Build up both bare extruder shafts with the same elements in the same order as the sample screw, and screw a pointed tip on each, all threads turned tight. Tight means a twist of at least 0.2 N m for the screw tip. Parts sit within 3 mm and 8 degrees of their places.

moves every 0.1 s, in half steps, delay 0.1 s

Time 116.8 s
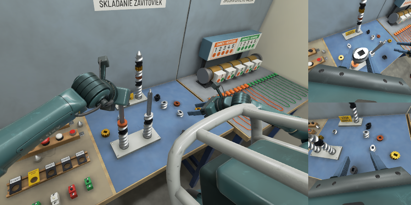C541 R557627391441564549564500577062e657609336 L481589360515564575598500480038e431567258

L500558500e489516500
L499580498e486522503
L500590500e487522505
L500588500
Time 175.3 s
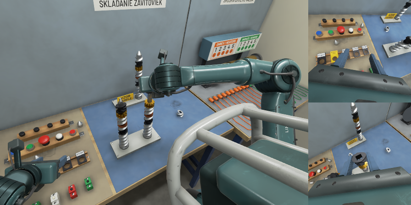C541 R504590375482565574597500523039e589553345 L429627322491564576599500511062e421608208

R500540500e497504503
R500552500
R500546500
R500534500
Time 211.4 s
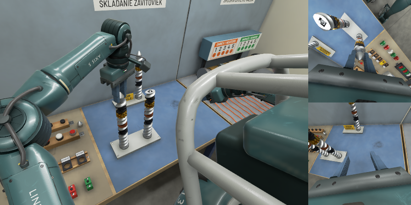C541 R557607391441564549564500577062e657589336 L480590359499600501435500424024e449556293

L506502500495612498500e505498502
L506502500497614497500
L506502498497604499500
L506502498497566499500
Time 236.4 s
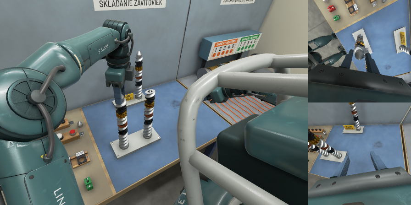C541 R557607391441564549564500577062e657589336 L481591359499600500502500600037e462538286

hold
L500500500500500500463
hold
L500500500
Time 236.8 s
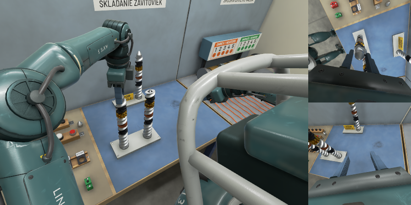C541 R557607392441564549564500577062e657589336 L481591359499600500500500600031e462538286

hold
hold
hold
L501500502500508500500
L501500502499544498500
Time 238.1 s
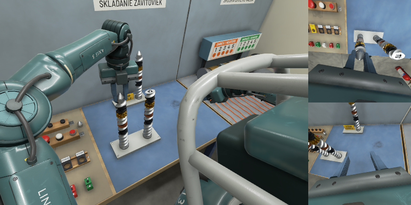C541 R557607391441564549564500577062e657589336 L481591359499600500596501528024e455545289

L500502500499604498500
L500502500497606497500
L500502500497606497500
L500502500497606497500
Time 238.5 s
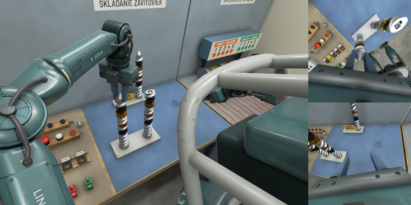C541 R557607391441564549564500577062e657589336 L481591359499600500589501454024e453548290

L500502500498606496500e492514508
L500502500497606497500
L500502500497606497500
L500502500497604497500
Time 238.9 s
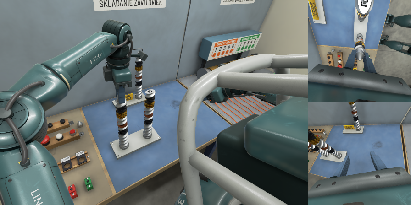C541 R557607391441564549564500577062e657589336 L481591359499600501530501405024e451552291

L500502500497604497500
L501502502497606497500e499512509
L501502502496606500500
L501502502497606499500
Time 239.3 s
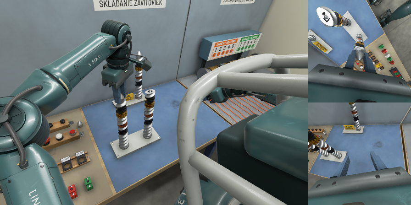C541 R557607391441564549564500577062e657589336 L481591358500600501455501411024e449555293

L501502502497606499500e500510506
L501502502497608499500e504496500
L501502502497602499500
L501502502498566501500
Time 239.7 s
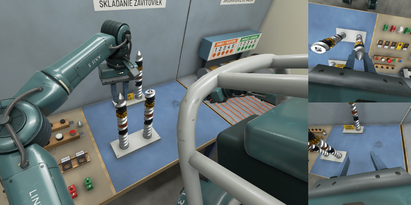C541 R557607391441564549564500577062e657589336 L481591358500600500406500466024e449556293

L502502499498526501500
hold
hold
L502502499500526500500
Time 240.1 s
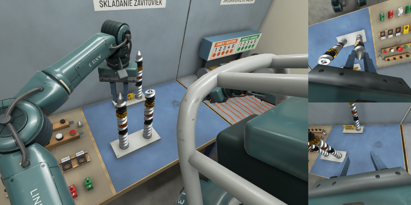C541 R557607392441564549564500577062e657589336 L481591359500600500400500494025e449557294

L501502502500546500500
L501502502500534500500
hold
hold
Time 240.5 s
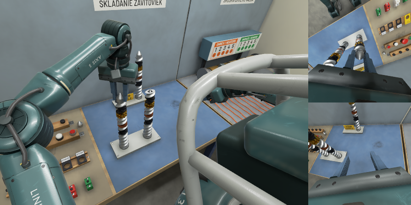C541 R557607391441564549564500577062e657589336 L481591359500600500401500514025e449558294

L502502499500502500525
hold
hold
hold
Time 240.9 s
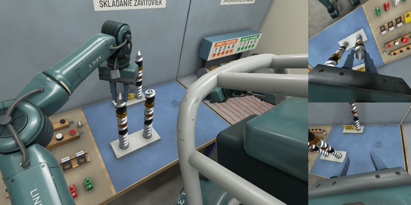C541 R557607391441564549564500577062e657589336 L481591359500600500401500516038e449558294

hold
hold
hold
hold
L498480496
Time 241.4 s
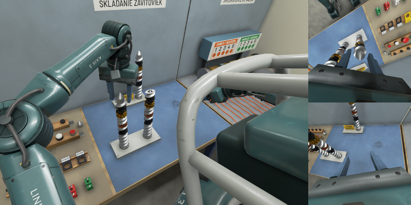C541 R557607391441564549564500577062e657589336 L481591359500600500401500516050e449558294

L499466492500496500500
L500476478500492500500
L499504466500486500500e477490475
L492536449500478500500
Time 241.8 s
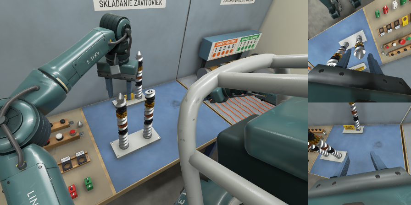C541 R557607392441564549564500577062e657589336 L481587356500600500401500512050e449556293

L488560438500472500500
L477570434498468501500
L469562435498466501500
L458536439500464500500
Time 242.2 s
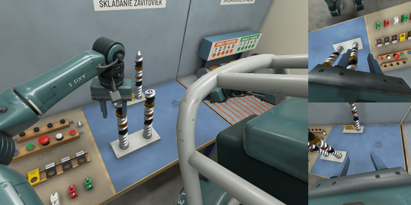C541 R557607391441564549563500577062e657589336 L477599343499600500400499491050e438558283

L446510447500464500500
L437484457500464500500
L431468464500464500500e476490443
L428460467500464500500
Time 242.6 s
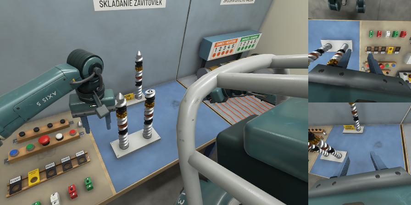C541 R557607391441564549563500577062e657589336 L465600332500600500407500464050e428561271

L426458468500462500500
L428468471498462501500
L432480472498464501500e490492454
L436490470500464500500e493488451
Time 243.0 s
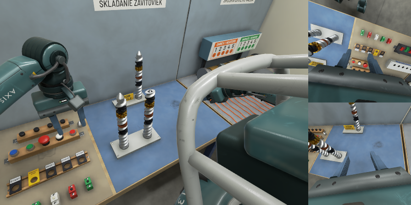C541 R557607391441564549564500577062e657589336 L450592326500600500420500440050e424560260

L437496468500462500500e491498452
L438500469500464500500
L440500470498466501500
L451498477499472503500
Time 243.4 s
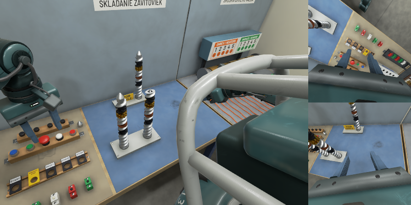C541 R557607391441564549564500577062e657589336 L434591318500600500442500419050e421560248

L467496483501480502500
L482496492500490500500
hold
hold
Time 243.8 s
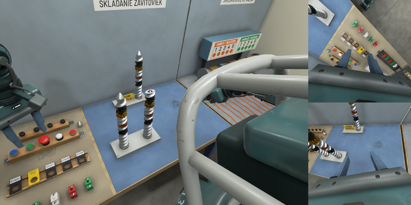C541 R557607391441564549564500577062e657589336 L430591316500600500449500414050e421561246

hold
hold
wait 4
R500496500 L502496499
R500484500e500482500 L502484499e502480499
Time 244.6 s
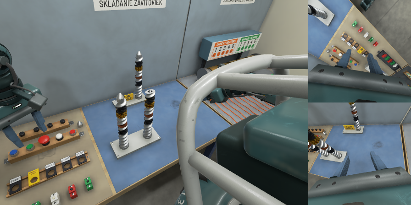C541 R557607391441564549564500577062e657589336 L430591316500600500449500414050e421561246

R500470500e500468500 L500470500e502464499
R500464500e500462500 L500466500e500462500
R500476500e500474500 L500474500e498474501
Le499488503
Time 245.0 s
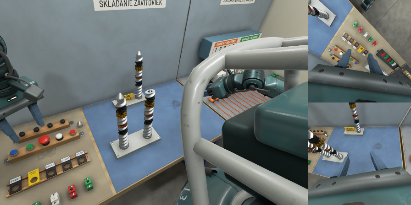C541 R557600392441564549564500577062e657584336 L430585316500600500449500414050e421556246

hold
hold
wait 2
B500502494
B500504481
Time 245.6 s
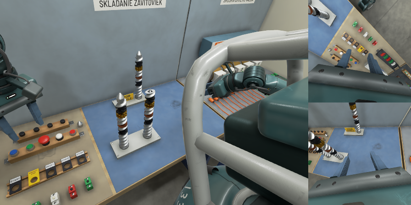C541 R557600392441564549564500577062e657582336 L430584316500600500449500414050e421554246

B500507464
B500509449
B500511438
B500513432
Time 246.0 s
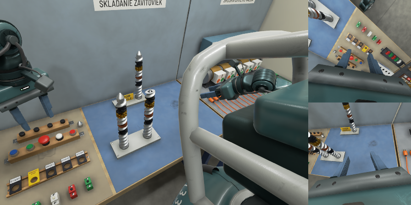C541 R567600389446564554571500571062e662582325 L434584326500600500441500419050e418554256

B499513432
B499512437
L500500500 B500510445
R500500500 B500507459
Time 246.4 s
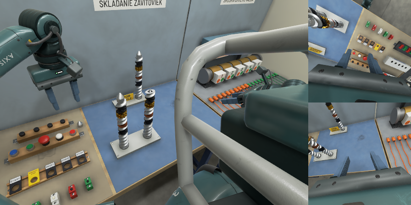C541 R591600379459564565584500554062e669582292 L447584346500600500425500434050e417554284

B500504476
hold
hold
hold
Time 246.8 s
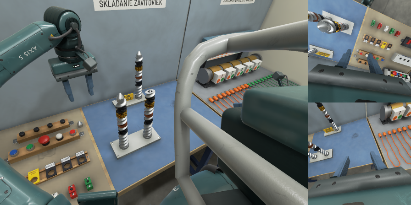C541 R597600375463564567588500548062e670582286 L451584352500600500421500439050e417554290

hold
hold
L500500500500464500494
L500500500501428502500
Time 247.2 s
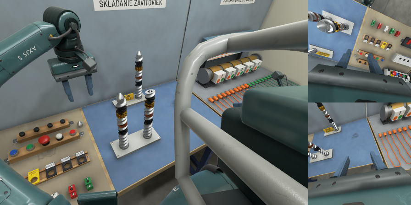C541 R597600375463564567587500549062e670582287 L451584351500600500427500431050e417554289

L500500500501412502500
L500500500501412502500e504486494
L500500500501410502500
L498502501501414502500
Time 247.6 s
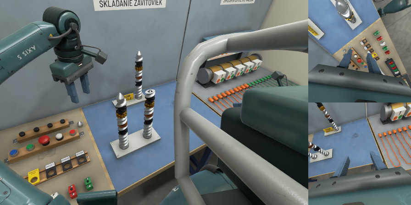C541 R597600375463564567587500549062e670582287 L451584351500600500476500403044e417553288

L492516508500440500500
L486534519500466500500
L475554530500472500500
L470568536500468500500
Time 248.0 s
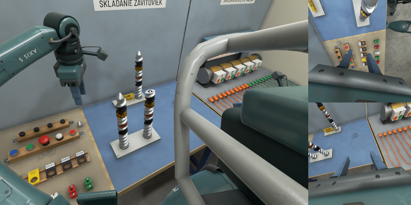C541 R597600375463564567587500549062e670582287 L449589354500600500515500401044e417553288

L465576540501466502500e498522516
L465578542501466502500e501518519
L467576542501466502500e505518522
L465578542501464502500
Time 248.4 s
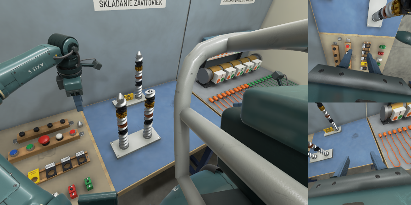C541 R597600375463564567587500549062e670582287 L442605363500600500540500408044e417557292

L465576542500464500500
L465576540500464500500
L465576540503464501500
L465576542503466501500
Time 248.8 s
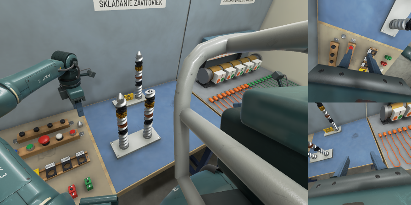C541 R597600375463564567587500549062e670582287 L434622372500600499563499422044e419563298

L465576542501466502500
L467574542501464502500
L467574542503464501500
L468570539503468501500
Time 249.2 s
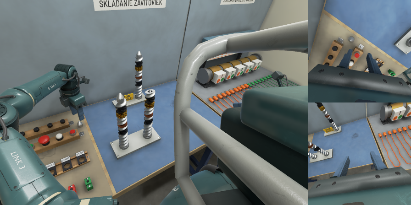C541 R597600375463564567587500549062e670582287 L427638381500600499581500442044e422571306

L474558532501474502500
L481540523501482502500
L492518512502490499500
L497504503
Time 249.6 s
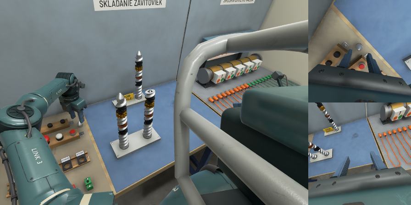C541 R597600375463564567587500549062e670582287 L422649387500600500590500457044e428579313

hold
L500500500
L500502500
L499514503
L499528503
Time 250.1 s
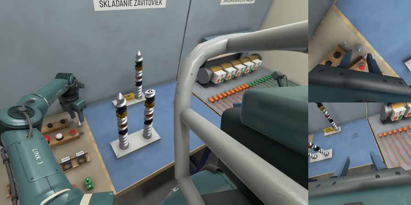C541 R597600375463564567587500549062e670582287 L422650387500600500590500457044e428580314

L499540503
L501544502
L501536502
L500526500
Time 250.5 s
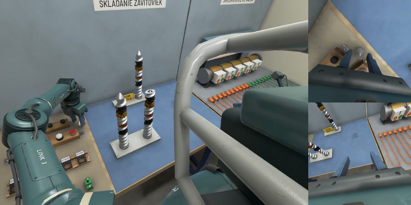C541 R597600375463564567587500549062e670582287 L422658388501600500590499457044e430585316

L498514501
hold
hold
L502498499499500503460
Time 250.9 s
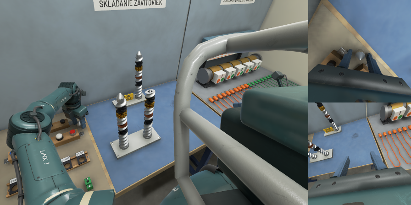C541 R597600375463564567587500549062e670582287 L422661388501600500590500457044e430586316

L500498500499500503460
L500500500500500500460
hold
hold
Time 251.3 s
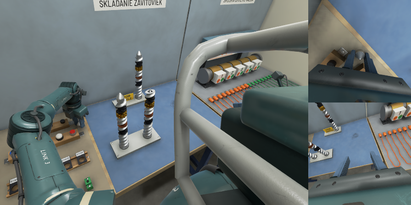C541 R597600375463564567587500549062e670582287 L422660388500600500590500457025e430586316

hold
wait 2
L504478498e499480498
L510452498500496500500
L525426498500488500500
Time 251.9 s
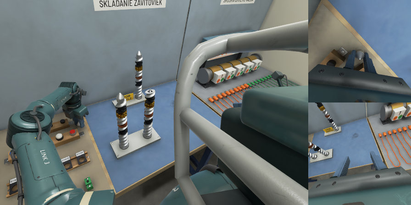C541 R597600375463564567587500549062e670582287 L422659388500600500590500457025e430584316

L542414496500478500500
L556410494500470500500
L566416492500466500500
L572424492500464500500
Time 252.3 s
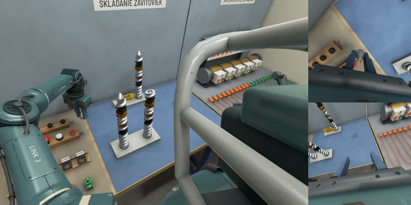C541 R597600375463564567587500549062e670582287 L432640387500600500597500474024e428571312

L574426491500462500500
L572428492498462501500
L572428492500462500500e522452502
L572428490500462500500
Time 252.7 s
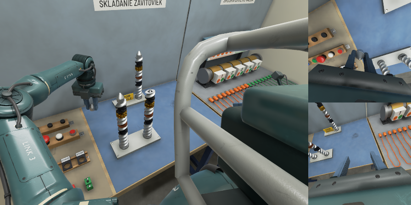C541 R597600375463564567587500549062e670582287 L445626385500600500600500498024e430564312

L571426488500462500500
L571428488500462500500
L572430490500462500500
L572430490500462500500
